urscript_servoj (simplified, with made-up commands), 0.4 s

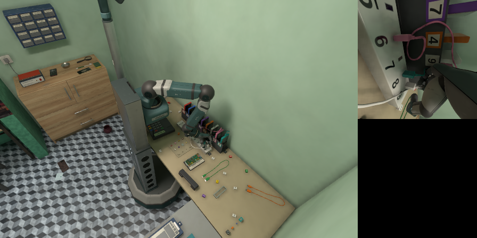R joints 41 80 123 -79 -61, 361 -295 59, 4 -73 -68, 100 5 0, 14, tips 17 26 107, 17 67 107, 6 44 73. Torso joints 806. Base. Camera -286 -880 1249, 37 58 -73, 85 -52 1
servoj([0.7214, 1.3885, 2.1396, -1.3852, -1.0608])
rq_move(217)
set_thumb([0.017, 0.026, 0.107])
set_index([0.017, 0.067, 0.107])
set_middle([0.006, 0.044, 0.073])
set_torso([0.806])
set_base([0.000, 0.000, 0.0000])

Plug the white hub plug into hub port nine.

servoj([0.7154, 1.3744, 2.1582, -1.3908, -1.0619])
rq_move(215)
set_thumb([0.017, 0.028, 0.107])
set_index([0.016, 0.072, 0.107])
set_middle([0.006, 0.044, 0.076])
set_base([0.000, 0.000, -0.0002])
